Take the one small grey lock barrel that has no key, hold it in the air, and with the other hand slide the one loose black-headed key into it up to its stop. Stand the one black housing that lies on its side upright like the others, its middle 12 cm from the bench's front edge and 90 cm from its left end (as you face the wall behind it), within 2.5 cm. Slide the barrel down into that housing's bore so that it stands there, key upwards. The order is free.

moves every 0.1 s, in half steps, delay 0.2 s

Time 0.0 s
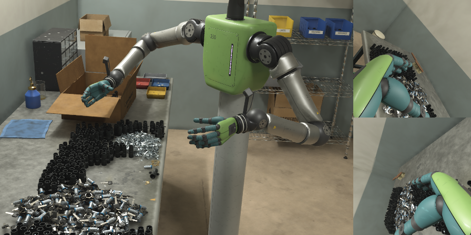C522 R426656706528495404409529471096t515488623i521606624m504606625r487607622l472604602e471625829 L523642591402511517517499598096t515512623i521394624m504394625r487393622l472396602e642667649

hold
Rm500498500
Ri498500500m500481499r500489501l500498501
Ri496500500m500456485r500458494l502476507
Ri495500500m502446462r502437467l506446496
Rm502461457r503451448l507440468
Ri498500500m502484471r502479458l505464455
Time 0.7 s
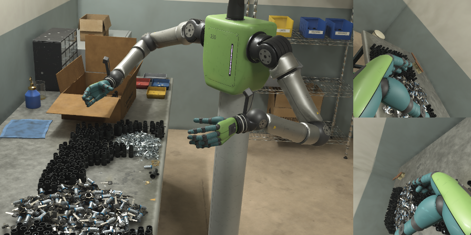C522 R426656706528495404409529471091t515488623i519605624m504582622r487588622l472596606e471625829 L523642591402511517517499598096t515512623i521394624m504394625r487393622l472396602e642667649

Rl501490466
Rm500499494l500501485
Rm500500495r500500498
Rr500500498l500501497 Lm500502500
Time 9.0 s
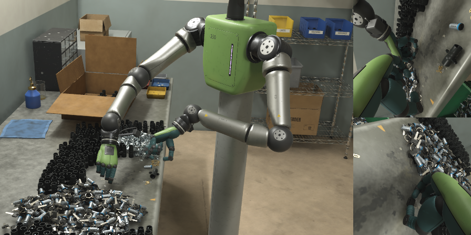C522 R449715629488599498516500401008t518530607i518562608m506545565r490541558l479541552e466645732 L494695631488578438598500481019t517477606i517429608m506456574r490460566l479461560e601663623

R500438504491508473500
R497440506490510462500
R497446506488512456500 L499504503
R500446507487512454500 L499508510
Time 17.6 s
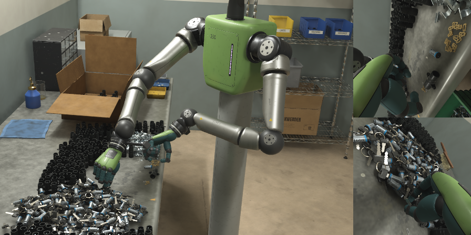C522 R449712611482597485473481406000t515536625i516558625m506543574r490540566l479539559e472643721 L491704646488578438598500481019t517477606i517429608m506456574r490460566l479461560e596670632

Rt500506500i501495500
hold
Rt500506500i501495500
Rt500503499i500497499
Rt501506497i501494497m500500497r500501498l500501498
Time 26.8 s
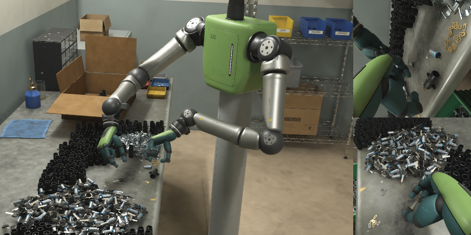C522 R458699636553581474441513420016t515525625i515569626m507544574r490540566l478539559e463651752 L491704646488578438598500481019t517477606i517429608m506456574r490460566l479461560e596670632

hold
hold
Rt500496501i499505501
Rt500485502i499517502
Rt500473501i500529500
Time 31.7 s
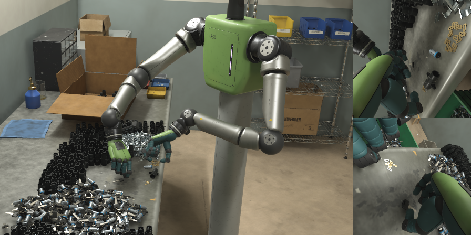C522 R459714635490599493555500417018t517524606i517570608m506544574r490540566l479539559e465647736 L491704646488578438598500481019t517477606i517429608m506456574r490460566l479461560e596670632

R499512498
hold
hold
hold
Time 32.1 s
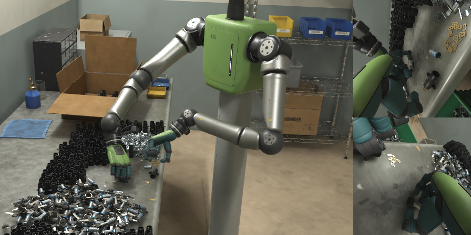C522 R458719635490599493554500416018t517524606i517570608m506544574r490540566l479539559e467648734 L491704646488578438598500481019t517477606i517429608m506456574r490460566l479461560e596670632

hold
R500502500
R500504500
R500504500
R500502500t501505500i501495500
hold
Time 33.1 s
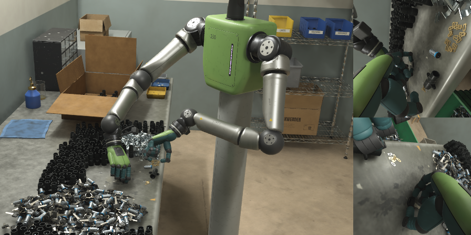C522 R459719634490599493554500416011t517528606i518565607m506544574r490540566l479539559e468649734 L491704646488578438598500481019t517477606i517429608m506456574r490460566l479461560e596670632

Rt500503500i501496500
R500502500t500500499i500499500
Rt500502499i500497499m500500498r500501498l500500499
Ri500497498m500500497r500500497l501500497
Rt501504499i501496499m500500497r500500497
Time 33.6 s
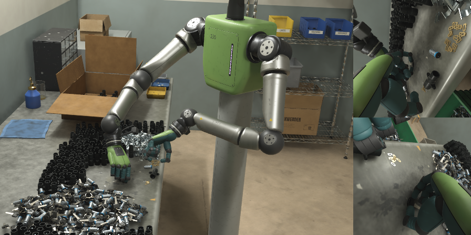C522 R459719634490599493554500416008t517529606i518561608m506544574r490540566l479539559e468648734 L491704646488578438598500481019t517477606i517429608m506456574r490460566l479461560e596670632

R500504500m500500497r500500497l501501497
Rm500500497r500500497
Rt500503499m500500497r500500497l500500498
Rm500500497r500500497l500500498
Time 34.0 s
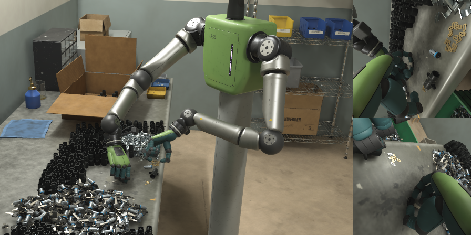C522 R458719634490599493554500416007t518530606i518562608m506544570r490540562l479540556e468648734 L491704647488578438598500481019t517477606i517429608m506456574r490460566l479461560e596670632

R500498500
R500496500i500495498m500500497r500501498l500501498
R500492500
R500486500
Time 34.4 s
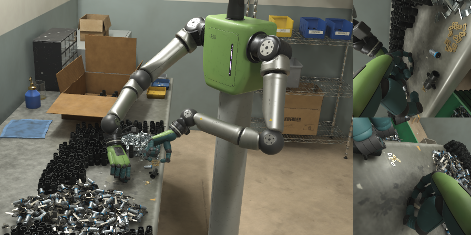C522 R458719635490599493554500416007t518530607i518562608m506544567r490540559l479540553e468648734 L491704646488578438598500481019t517477606i517429608m506456574r490460566l479461560e596670632

R500482500m500501499r499502499l500501500
R502480499
R500480500
R500480500
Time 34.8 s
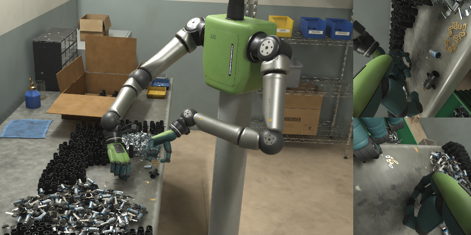C522 R459716635490599493554500416008t518530607i518562608m506544564r490542557l478541552e466648735 L491704646488578438598500481019t517477606i517429608m506456574r490460566l479461560e596670632

R500484500
hold
hold
hold
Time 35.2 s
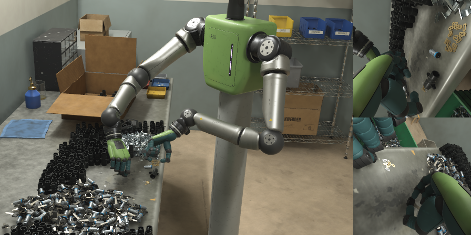C522 R459712635490599493554500416008t518530607i518562608m506545564r490542557l478542552e465646736 L491704646488578438598500481019t517477606i517429608m506456574r490460566l479461560e596670632

R498496504501502495500
R496488509500504488500
R493480516501508478500
R493476520502512471500
R491474524503514468500
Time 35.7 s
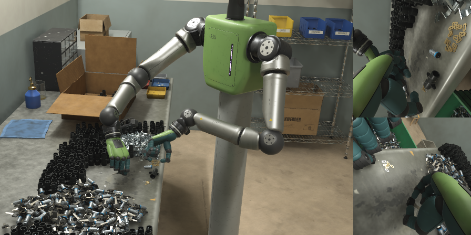C522 R458711635494600494553498415008t518530607i518562608m506545564r490542557l478542552e464646737 L491704646488578438598500481019t517477606i517429608m506456574r490460566l479461560e596670632

R491474524503514466500
R490474522503514466500
R489474525503514466500
R489476525503516466500
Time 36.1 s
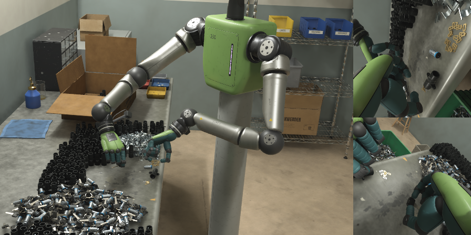C522 R457705640517598495543488410008t518530607i518562608m506545564r490542557l478542552e463647741 L491704647488578438598500481019t517477606i517429608m506456574r490460566l479461560e596670632

R491478524503514466500
R491480524502514467500
R491480524502514467500
R492480526503514466500e496502521
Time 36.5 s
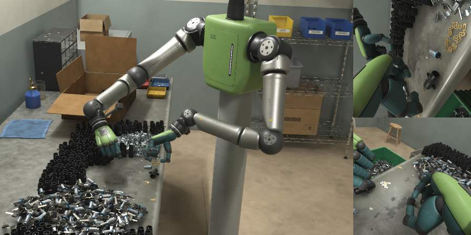C522 R456699645541591494528481406008t518530607i518562608m506545564r490542557l478542552e462648744 L491704646488578438598500481019t517477606i517429608m506456574r490460566l479461560e596670632

R493482525503514466500
R492484526503514466500 L499502503
R492484526503514466500 L499506505
R491484524502514467500 L499510510
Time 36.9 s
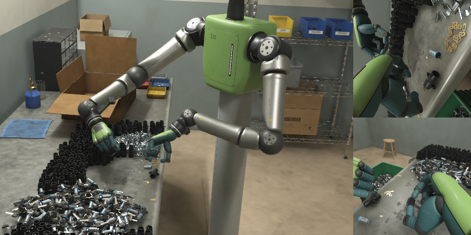C522 R455695651561578489512477403008t518530607i518562608m506545564r490542557l478542552e462649749 L491704646488578438598500481019t517477606i517429608m506456574r490460566l479461560e596670632

R492486526502514467500 L499514514
R493486525503514466500 L500516516
R494488526503514466500 L499516514
R494488526503514468500 L499512510
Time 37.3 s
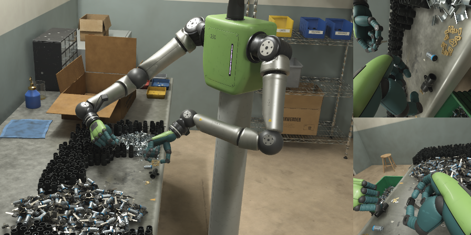C522 R454690656578560483496478403008t518530607i518562608m506545564r490542557l478542552e463652754 L491706649488578438598500481019t517477606i517429608m506456574r490460566l479461560e595671634

R493490525503514468500 L500506507
R496492516502510476500
R497496511502506483500
R499498505
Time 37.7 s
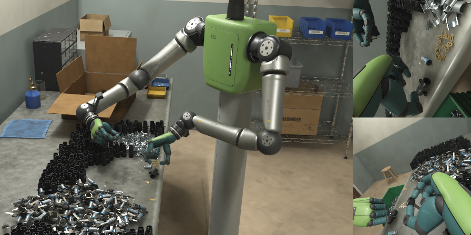C522 R453687661588540475480483403008t518530607i518562608m506545564r490542557l478542552e464656760 L491709651488578438598500481019t517477606i517429608m506456574r490460566l479461560e595672636

hold
R500500500
hold
L500502500
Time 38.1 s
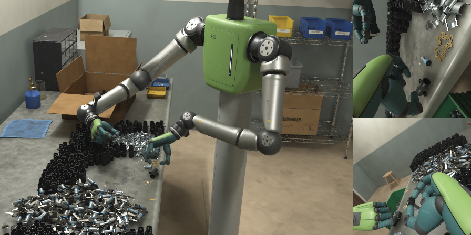C522 R453686663590534473476485404008t518530607i518562608m506545564r490542557l478542552e465657762 L491709651488578438598500481019t517477606i517429608m506456574r490460566l479461560e595672636

L499506498
L499510498
L498518497
L498526497
Rt499503498 L498530497
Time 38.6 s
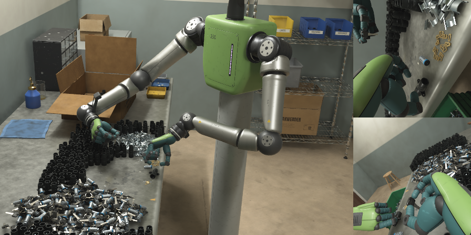C522 R453686663590534473477485404008t518530607i518562608m506545564r490542557l478542552e465657762 L490710651488578438598500481019t517477606i517429608m506456574r490460566l479461560e595673636

L498528497
L499520498
L500512500
L500506500
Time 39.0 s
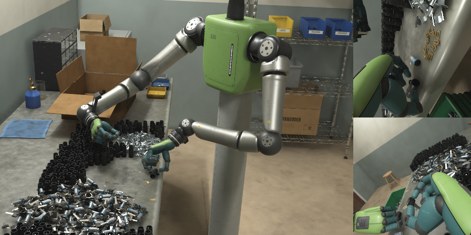C522 R453686663590534473477485404008t517530607i518562608m506545564r490542557l478542552e465657762 L490717650489578438598500482019t517477606i517429608m506456574r490460566l479461560e596673638

hold
hold
Lt500498500i500503500
Lt501495500i501505500
Li501505500
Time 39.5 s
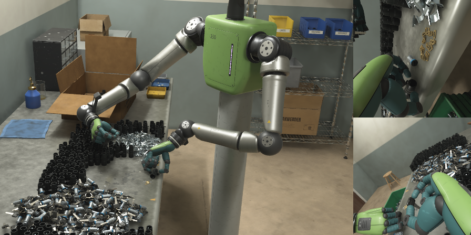C522 R453686663590534473477485404008t517530607i518562608m506545564r490542557l478542552e465657762 L490718650488578438598500481019t517477606i517429608m506456574r490460566l479461560e596674638

Li500505500
Li500505500
Lt500498500i500505500
Lt500497500i501505500
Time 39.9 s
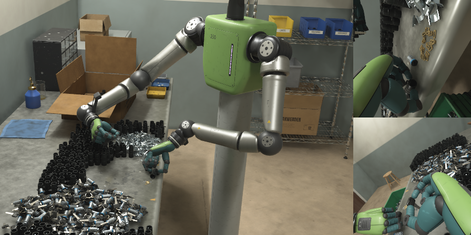C522 R453686663590534473477485404008t517530607i518562608m506545564r490542557l478542552e465657762 L490718650488578438598500481011t518472606i518435608m506456574r490460566l479461560e596674638

Lt500496500i501505500
Lt500499500i500501499
Lt500499499i500502498r500500499l500500499
Lt501497498i501504497m500500497r500500497l501500497
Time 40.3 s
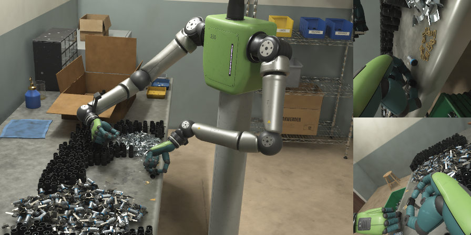C522 R453686663590534473477485404008t517530607i518562608m506545564r490542557l478542552e465657762 L490718650488578438598500481006t517470607i518440609m506456574r490460566l479461560e596674638

hold
Lt500496498i501506498m500500497r500500497l501499497
Lm500500497r500500497l501500497
Lm500500497r500500497l500500498
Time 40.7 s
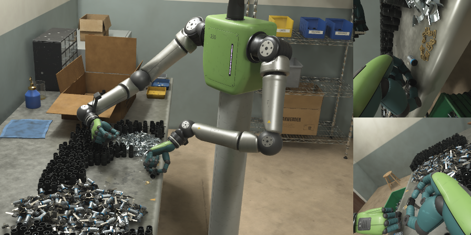C522 R453686663590534473477485404008t517530607i518562608m506545564r490542557l478542552e465657762 L490718650488578438598500481005t518469606i519440608m506456572r490460564l479461557e596674638

Lm500500497r500500497l500500498
hold
Lm500500497r500499497l500499498
L500494500
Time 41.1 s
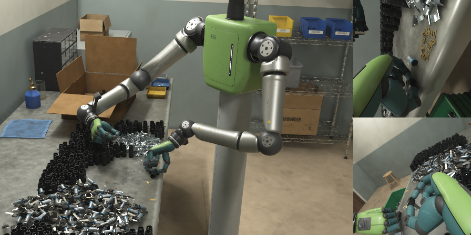C522 R453686663590534473477485404008t517530607i518562608m506545564r490542557l478542552e465657762 L490718650488578438598500481005t518468606i518440608m506456568r490460560l479460554e596674638

L500486500m500500497r500499498l500499498
L500480500503500501500
L497474499505500501500
L489468497519496501500m500499499r499499499l500499499
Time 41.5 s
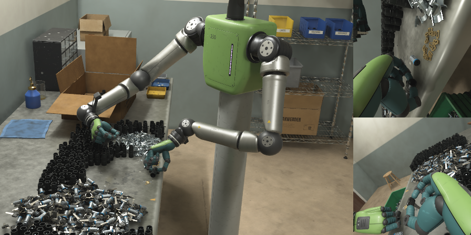C522 R453686663590534473477485404008t517530607i518562608m506545564r490542557l478542552e465657762 L490716650488578438598500481005t518468606i518440608m506456564r490459557l478459552e596673638

L480462493534494499500
L472466491547492498500e480480473
L469472490557490499500r500498499
L466476489561490502500
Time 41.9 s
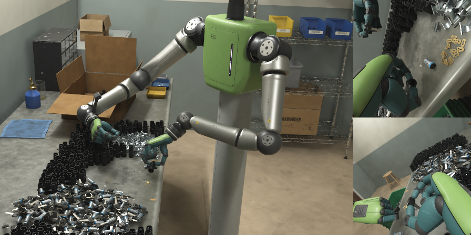C522 R453686663590534473477485404008t517530607i518562608m506545564r490542557l478542552e465657762 L487709650490588453599503485006t518468606i518440608m506455563r490458556l478458551e594672635

L466482489563490501500
L466486489562490499500
L466488489562488499500
L466494489561488502500
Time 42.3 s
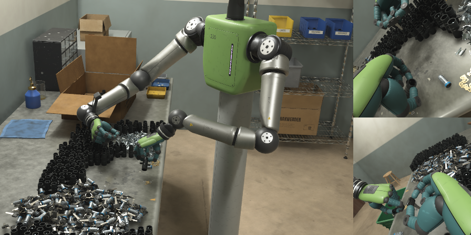C522 R453686663590534473477485404008t517530607i518562608m506545564r490542557l478542552e465657762 L480705649493600497600507495006t518468606i518440608m506455563r490457556l478458551e590668630

L466498489561490502500
L469504490562490499500
L469506490562490499500
L468512493558490501500
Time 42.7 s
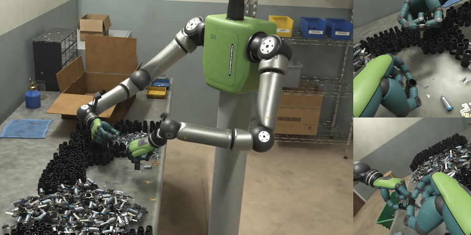C522 R453686663590534473477485404008t517530607i518562608m506545564r490542557l478542552e465657762 L472703648492591541600506507006t518468606i518440608m506455563r490457556l478458551e586667629

L472516495552490502500
L483518498537492500500
L493516500521496500500
L497508499
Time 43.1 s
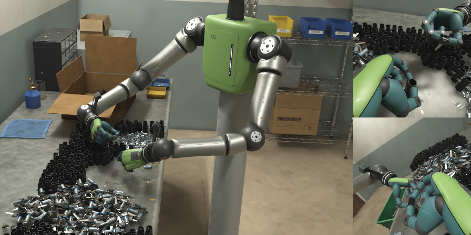C522 R453686663590534473477485404008t517530607i518562608m506545564r490542557l478542552e465657762 L466705648487567573599501516006t518468606i518440608m506455563r490457556l478458551e578668634

hold
hold
L500500500
hold
L500504500
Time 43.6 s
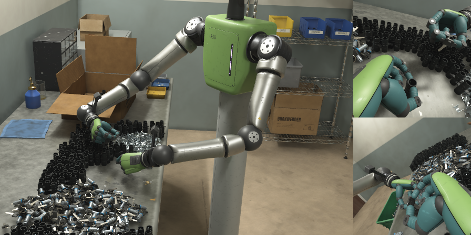C522 R453686663590534473477485404008t517530607i518562608m506545564r490542557l478542552e465657762 L465707648486563577598500517006t518468606i518440608m506455563r490457556l478458551e576669636

L500508500498500501500
L500508500497500502500
L500508500
L500510500498500501500
L500510500498500501500
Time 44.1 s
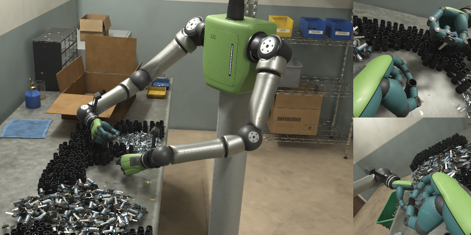C522 R453686663590534473477485404008t517530607i518562608m506545564r490542557l478542552e465657762 L465708648486564576598501517006t518468606i518440608m506455563r490457556l478458551e576669636

L500510500
L500500500
hold
Lt498498499
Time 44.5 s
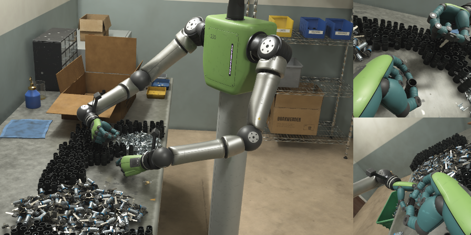C522 R453686663590534473477485404008t517530607i518562608m506545564r490542557l478542552e465657762 L465710648485564575598502517006t519468606i518440608m506455563r490457556l478458551e576669637

hold
hold
hold
hold
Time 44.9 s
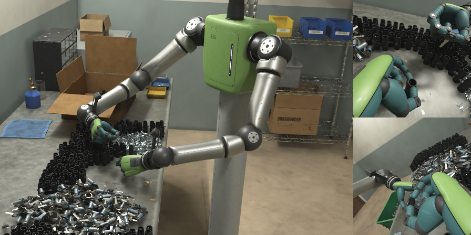C522 R453686663590534473477485404008t517530607i518562608m506545564r490542557l478542552e465657762 L465709648486564575598502517006t518468606i518440609m506455563r490457556l478458551e576669637

Lt500499499i501503498
Lt500501500i500499500
hold
Lt500502500i500498500
Lt500503500i500498500
Lt500504500i500497500
Lt499508500i498491499m500501505r500501502l500501501
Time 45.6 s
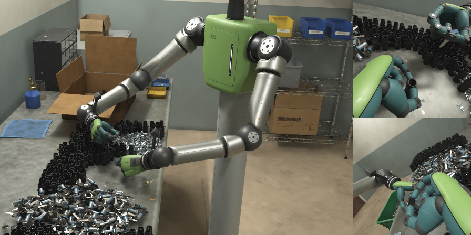C522 R453686663590534473477485404008t517530607i518562608m506545564r490542557l478542552e465657762 L465709648486564575598502517008t518470606i518438609m506455563r490457556l478458551e576669637

Lt499507501i498491499m500500506r500502506l501502505
Lt499504500m500500506r500502504l501502504
Lm500500506r500502506l501502504
Lm500501505r500501505l500501504
